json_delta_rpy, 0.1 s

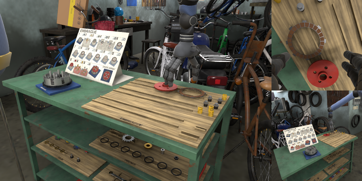R 801 -482 80, 0 1 -100, -68 73 1, 134, tips 0 -79 177, 15 78 178, -15 77 178. Base. Camera -171 -511 403, 90 24 -37, 25 -97 0

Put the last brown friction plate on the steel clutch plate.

{"arm": {"position": {"x": 1.5, "y": -10.9, "z": -4.9}, "rotation": {"roll": -0.1, "pitch": 0.1, "yaw": -0.2}, "grip": 0.89}}
